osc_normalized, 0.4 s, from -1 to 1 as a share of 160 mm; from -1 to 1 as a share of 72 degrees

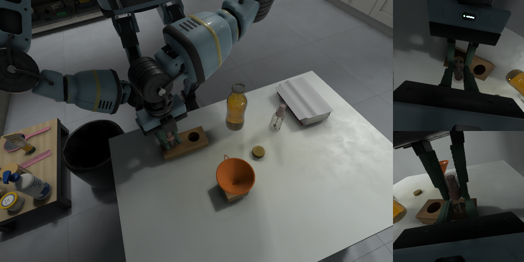R 524 -88 47, 95 24 -21, 25 -97 0, 28. L 518 -89 80, -1 0 -100, -17 99 0, 23. Base. Camera 862 -95 565, -56 14 -82, 35 93 -8

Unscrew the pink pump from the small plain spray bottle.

[0.000, 0.000, 0.000, 0.000, 0.000, 0.000, 0.63, -0.004, 0.008, 0.001, 0.007, -0.010, 0.639, 0.77, 0.000, 0.000, 0.000]
